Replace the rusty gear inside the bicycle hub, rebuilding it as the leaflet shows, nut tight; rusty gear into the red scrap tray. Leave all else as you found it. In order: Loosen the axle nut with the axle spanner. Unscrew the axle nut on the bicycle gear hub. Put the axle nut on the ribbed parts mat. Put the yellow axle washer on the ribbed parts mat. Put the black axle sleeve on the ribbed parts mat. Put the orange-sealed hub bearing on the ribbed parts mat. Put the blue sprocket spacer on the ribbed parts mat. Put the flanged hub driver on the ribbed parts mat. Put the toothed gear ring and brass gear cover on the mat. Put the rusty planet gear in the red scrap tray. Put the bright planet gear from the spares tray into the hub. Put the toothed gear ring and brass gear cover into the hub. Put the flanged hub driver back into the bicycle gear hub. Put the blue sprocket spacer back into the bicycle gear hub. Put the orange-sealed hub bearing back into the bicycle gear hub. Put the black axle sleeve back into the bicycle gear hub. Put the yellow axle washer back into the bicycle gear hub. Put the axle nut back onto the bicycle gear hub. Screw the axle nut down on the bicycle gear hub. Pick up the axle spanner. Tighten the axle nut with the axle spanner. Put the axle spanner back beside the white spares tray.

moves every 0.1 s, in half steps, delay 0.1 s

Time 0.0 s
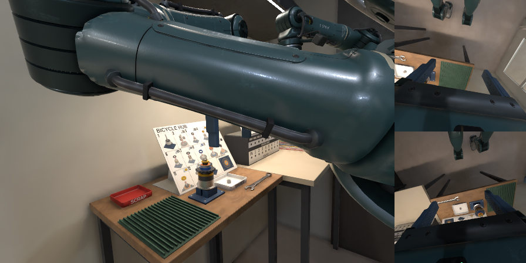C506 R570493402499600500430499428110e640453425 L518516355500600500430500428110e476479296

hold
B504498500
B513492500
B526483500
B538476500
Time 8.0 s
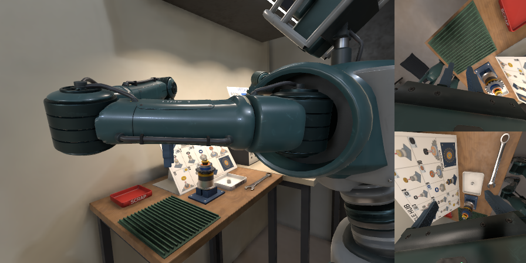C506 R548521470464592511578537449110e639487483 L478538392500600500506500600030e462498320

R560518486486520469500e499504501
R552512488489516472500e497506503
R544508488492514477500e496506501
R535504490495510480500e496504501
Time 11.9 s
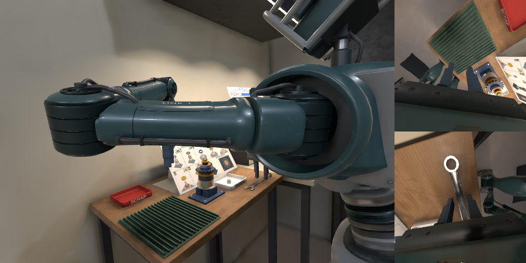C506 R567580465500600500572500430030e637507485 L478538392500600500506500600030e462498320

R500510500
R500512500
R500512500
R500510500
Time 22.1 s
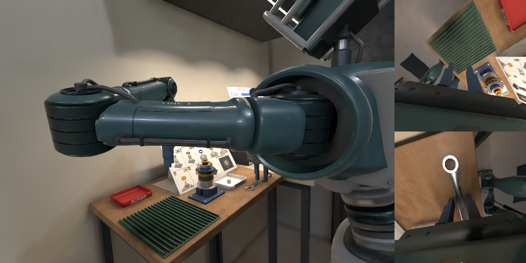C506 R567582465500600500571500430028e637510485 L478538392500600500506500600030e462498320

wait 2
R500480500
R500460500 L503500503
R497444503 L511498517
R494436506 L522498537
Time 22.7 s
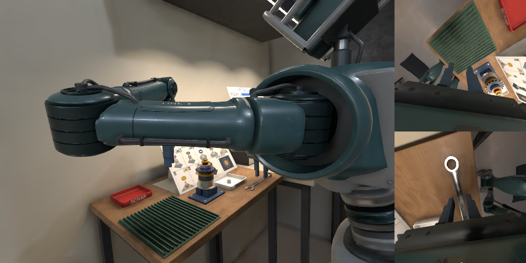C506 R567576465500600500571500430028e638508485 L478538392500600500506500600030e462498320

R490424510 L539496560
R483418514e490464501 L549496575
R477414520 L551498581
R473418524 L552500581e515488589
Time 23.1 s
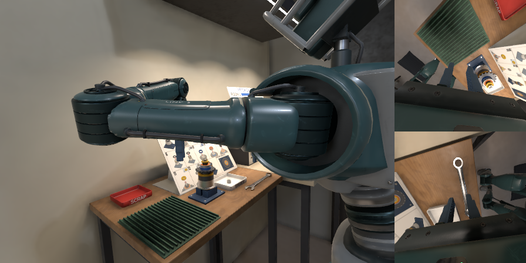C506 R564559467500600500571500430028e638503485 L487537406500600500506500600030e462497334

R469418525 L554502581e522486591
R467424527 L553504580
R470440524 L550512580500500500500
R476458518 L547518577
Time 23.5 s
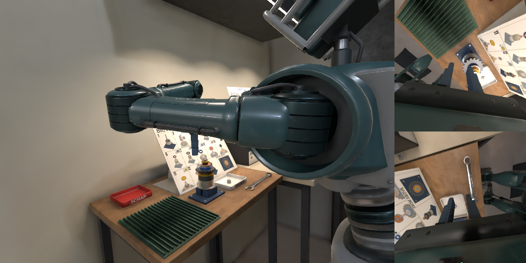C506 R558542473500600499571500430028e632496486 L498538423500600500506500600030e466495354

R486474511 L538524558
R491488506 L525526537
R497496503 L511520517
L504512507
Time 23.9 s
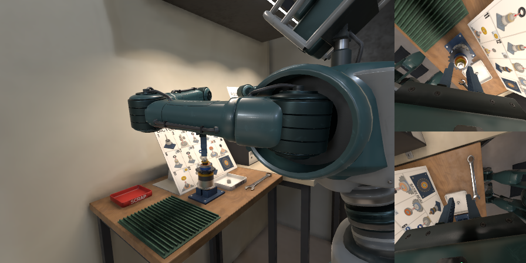C506 R555537475500600499571500430028e628493486 L505543434500600500506500600030e472497367

hold
hold
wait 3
L499502499500500500493
L500506497
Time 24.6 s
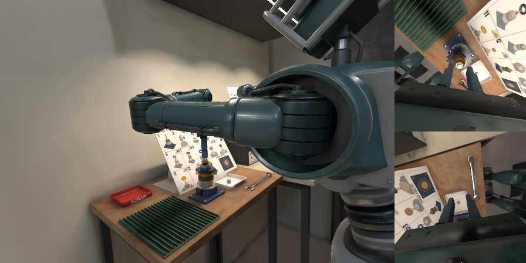C506 R555537475500600499571500430028e628493486 L505544435500600500506500600030e472498368

L500510497
L499510499
L499510499
L499510499
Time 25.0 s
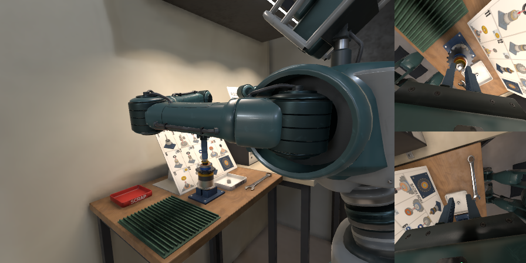C506 R555537475500600499571500430028e628493486 L505546434500600500506500600023e472499368

L500510500
L500510500
L500510500
L500512500
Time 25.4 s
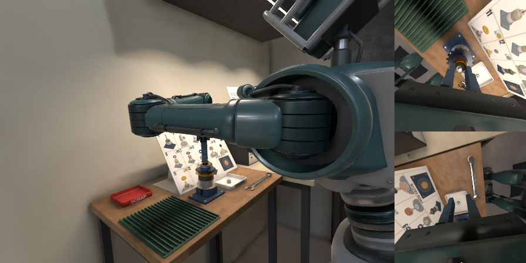C506 R555537475500600499571500430028e628493486 L505548434500600500506500600023e472500367

L500512500
L500500500
hold
hold
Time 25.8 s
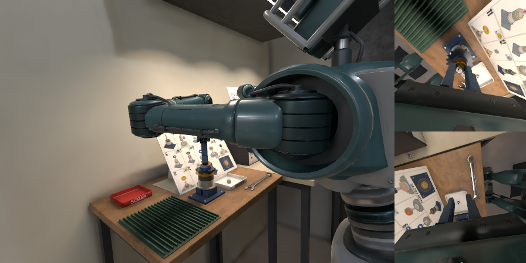C506 R555537475500600500571500430028e628493486 L505548434500600500506500600023e472500367

hold
hold
hold
L500498500
L500494500500500500485
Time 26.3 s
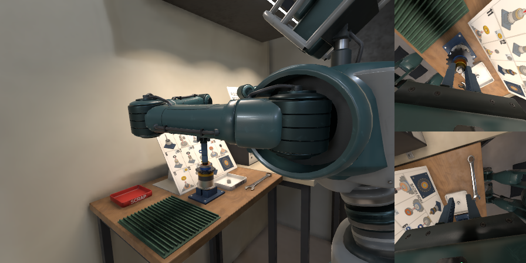C506 R555537475500600499571500430028e628493486 L505548434500600500506500600023e472500367

hold
hold
hold
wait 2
L500500500500456500500
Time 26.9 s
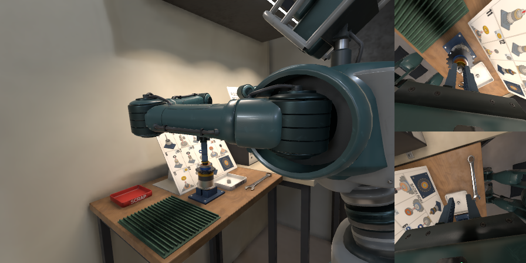C506 R555537475500600499571500430028e628493486 L505548434500600500506500600016e472500367

L500500500500410500500
L500500500500392500500
L500500500500392500500e501490501
L500500500499390499500
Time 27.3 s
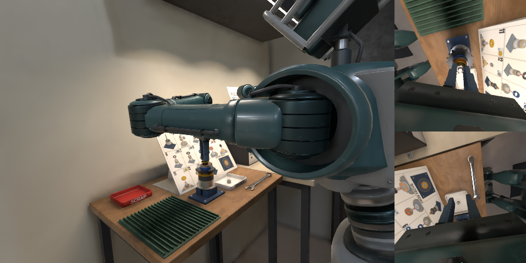C506 R555537475500600499571500430028e628493486 L505548434500600500456500590016e472500367

L500500500499390499500
L500500500500392500500
L500500500500392500500
L500500500500390500500e501492501
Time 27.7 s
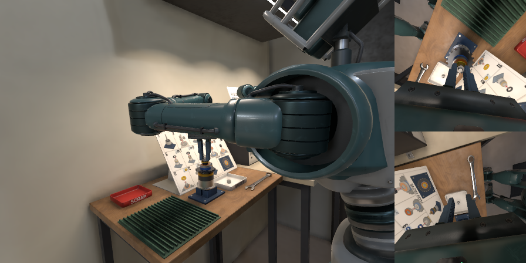C506 R555537475500600499571500430028e628493486 L505548434500600500405500530016e472499367

L500500500500390500500
L500500500501390499500
L500500500500392500500
L501500501499392499500e501492501
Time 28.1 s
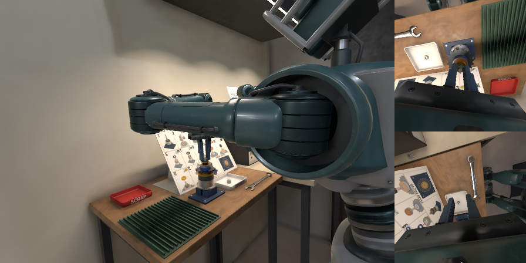C506 R555537475500600499571500430028e628493486 L505548434500600500413500451016e472498367

L501500501500392497500
L501500501500390500500
L501500501500390500500e500490497
L501500501501392499500
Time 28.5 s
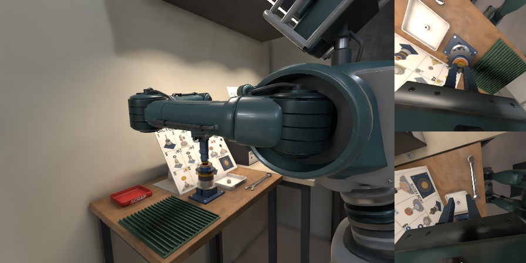C506 R555537475500600500571500430028e628493486 L505548434500600500474500403016e472497367

L501500501500396500500
L501500501500426500500
L501500501501460499500
L501500501501484499500
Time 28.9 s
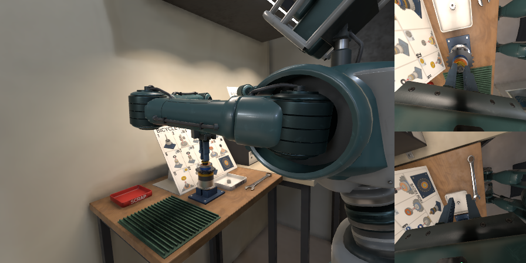C506 R555537475500600499571500430028e628493486 L505547434500600500543500410016e472496367

hold
L501500501500500500500
hold
L501500501500500500510
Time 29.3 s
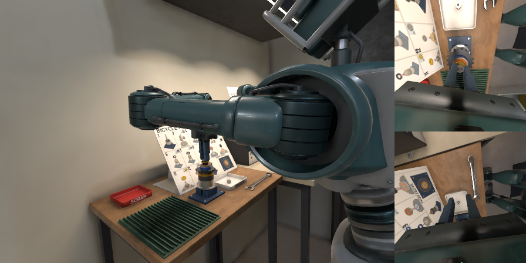C506 R555537475500600499571500430028e628493486 L505547434500600500550500413016e472496367

L501500501500500500508
hold
hold
L499500499500508500500
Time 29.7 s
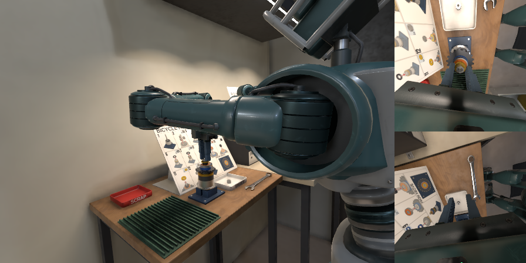C506 R555537475500600499571500430028e628493486 L505547434500600500550500413026e472496367

L499500499500548500500
L500500500500592500500
L500500500500612500500e500500500
L500500500500614500500
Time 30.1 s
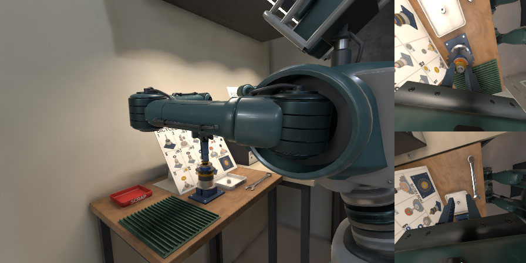C506 R555537475500600499571500430028e628493486 L505547434500600500507500400024e472497367

L500500500500616500500
L500500500500618500500
L500500500501618499500e499504499
L500500500500616500500
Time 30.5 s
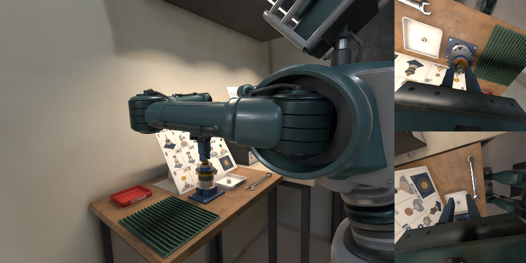C506 R555537475500600499571500430028e628493486 L505547434500600500429500429024e472498367

L500500500501616501500
L500500500501616501500
L500500500500616500500e500500500
L500500500500616500500
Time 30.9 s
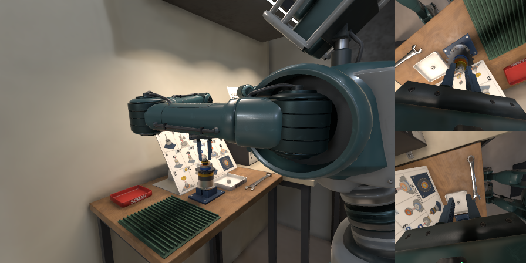C506 R555537475500600499571500430028e628493486 L505547434500600500400500507024e472499367

L500500500500616500500
L500500500500616500500
L500500500501616501500e500500500
L500500500501616501500
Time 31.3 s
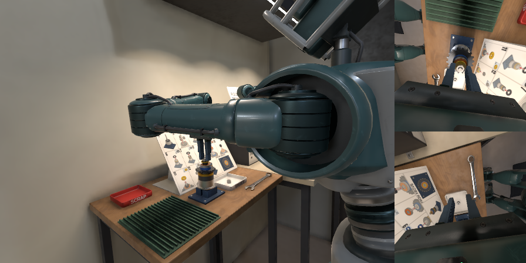C506 R555537475500600499571500430028e628493486 L505547434500600500440500580024e472500368

L500500500500616500500
L500500500500616500500
L500500500501616501500e500500500
L500500500501616501500
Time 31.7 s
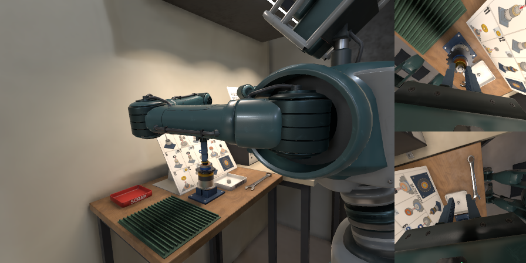C506 R555537475500600499571500430028e628493486 L505547434500600500522500597024e472501368

L500500500500614500500
L500500500500614500500e500502500
L500500500500616500500
L500500500501612501500
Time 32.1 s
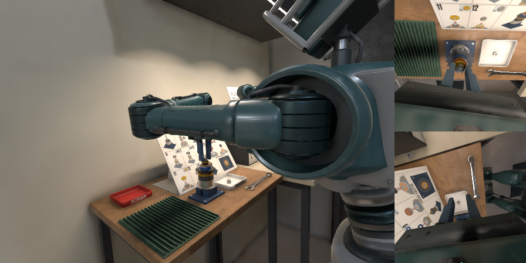C506 R555537475500600499571500430028e628493486 L505547434500600500588500547024e472501368

L500502500500578500500
L500500500500542500484
L500500500500516500500e500496500
hold
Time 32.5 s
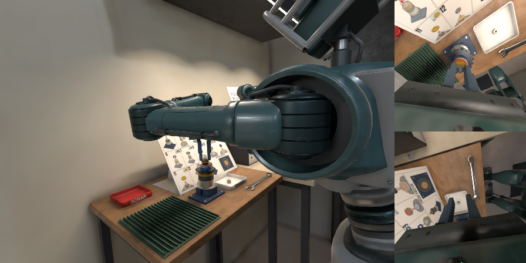C506 R555537475500600499571500430028e628494486 L505547434500600500600500500017e472502368

hold
L500500500500500500500
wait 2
L500500500500452500500
L500500500500404500500e500498500
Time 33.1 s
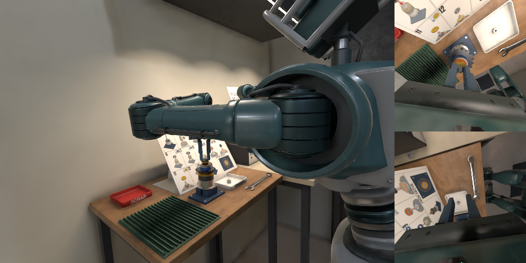C506 R555537475500600499571500430028e628493486 L505547434500600500600500499016e472501368

L500500500500386500500
L500500500500386500500e500496500
L500500500500384500500
L500500500500384500500e499492496
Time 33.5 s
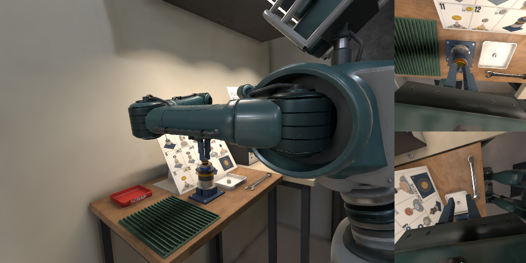C506 R555537475500600499571500430028e628493486 L505547434500600500573500569016e472501368

L501500501501384499500
L501500501499384499500
L501500501499384499500
L501500501500382500500e500496500
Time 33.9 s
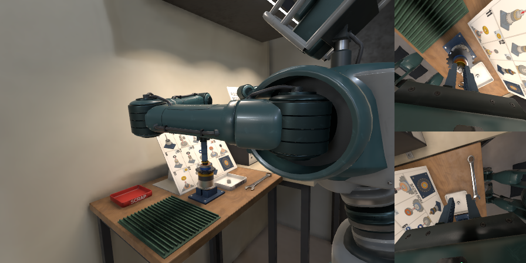C506 R555537475500600499571500430028e628494486 L505547434500600500496500600016e472500368

L501500501500384500500
L501500501500384500500
L501500501500384500500e499492496
L501500501500384500500
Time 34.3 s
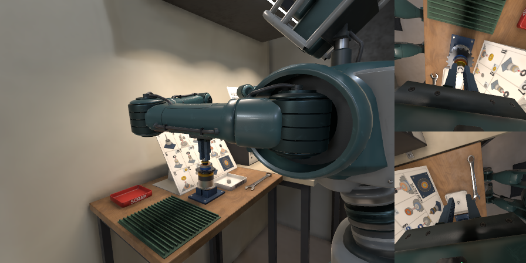C506 R555537475500600500571500430028e628493486 L505547434500600500421500562016e472500368

L501500501500384500500
L501500501500384500500
L501500501501384499500e500496500
L501500501501384499500
